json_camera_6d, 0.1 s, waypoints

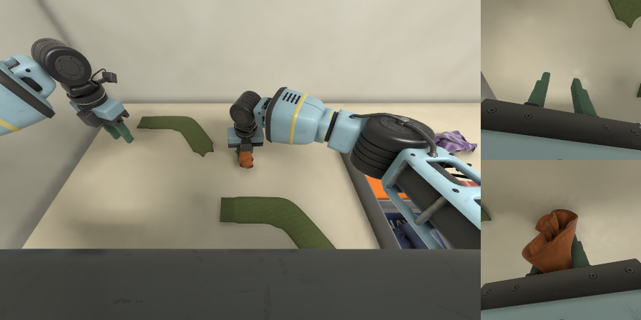R 15 -19 636, -1 55 83, 100 -6 5, 27. L -344 -69 511, 1 58 81, 94 27 -20, 36. Base. Head 0 54. Camera 1346, 0 -59 -81
{"right": {"position": [0.015, -0.019, 0.636], "rotation": [-0.073, -0.831, 0.552, 0.997, -0.056, 0.048], "gripper": 0.027}, "left": {"position": [-0.344, -0.069, 0.511], "rotation": [0.334, -0.768, 0.547, 0.943, 0.266, -0.201], "gripper": 0.036}, "base": [0.000, 0.000, 0.000], "head": [0.001, 0.940]}

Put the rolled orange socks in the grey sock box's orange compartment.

{"right": {"position": [0.027, -0.033, 0.611], "rotation": [-0.074, -0.830, 0.553, 0.997, -0.058, 0.048], "gripper": 0.026}, "left": {"position": [-0.344, -0.069, 0.511], "rotation": [0.334, -0.768, 0.547, 0.943, 0.267, -0.201], "gripper": 0.036}, "base": [0.000, 0.000, 0.000], "head": [0.001, 0.928]}
